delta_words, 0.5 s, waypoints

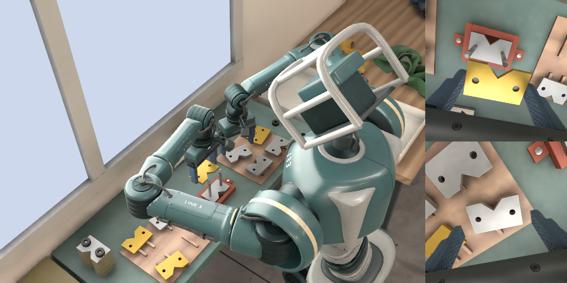R 32 1159 1158, 0 100 0, -88 0 -48, 95. L -72 1098 996, 0 100 -1, -60 -1 -80, 82. Base. Camera 1220, -3 70 71, 100 4 0

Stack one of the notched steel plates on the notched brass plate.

R right 0 L right 7 down 1 away 20 cw 1 close 10
